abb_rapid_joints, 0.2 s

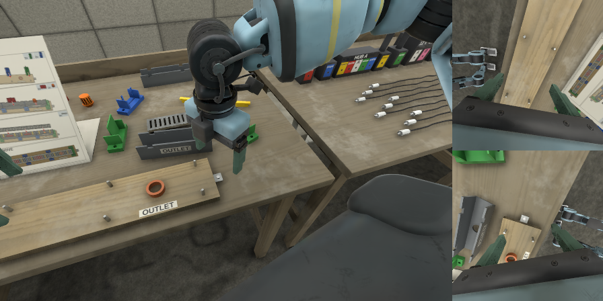R joints 150 38 -115 116 -72 75 -40, 452 -164 102, 0 0 -100, -94 -34 0, 94. L joints 136 38 -96 96 101 -92 142, 534 194 130, 0 0 -100, 100 -10 0, 95. Torso joints 346. Base. Head -30 48. Camera 202 -39 425, 58 -33 -74, -50 -87 0
T_ROB_R: MoveAbsJ [149.8,38.1,-114.9,115.6,-72.1,75.2,-39.9], vmax, fine, tool0;
T_ROB_R: g_MoveTo 93.8;
T_ROB_L: MoveAbsJ [135.7,38.5,-96.2,96.5,101.4,-91.9,142.0], vmax, fine, tool0;
T_ROB_L: g_MoveTo 95.0;
Set_torso [346.2];
Set_base [0.0,0.0,0.0];
Set_head [-29.9,48.0];

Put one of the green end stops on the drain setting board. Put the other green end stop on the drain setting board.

T_ROB_R: MoveAbsJ [149.3,38.0,-115.1,114.6,-72.1,75.3,-40.8], vmax, fine, tool0;
T_ROB_L: MoveAbsJ [135.3,37.7,-96.3,95.1,101.4,-91.9,141.3], vmax, fine, tool0;
Set_base [15.4,-3.8,-1.0];
